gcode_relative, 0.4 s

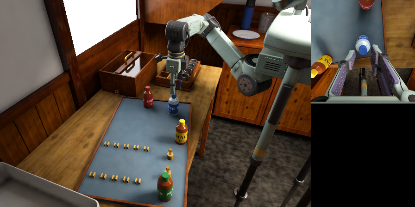R 501 236 153, 0 0 -100, 21 -98 0, 36. Base. Camera 120 952 665, 45 -67 -59, -83 -55 -1

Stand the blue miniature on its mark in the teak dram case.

G91 G1 X-0.2 Y0.2 Z-8.9 A-0.1 B-0.1 C0.4 S35.5
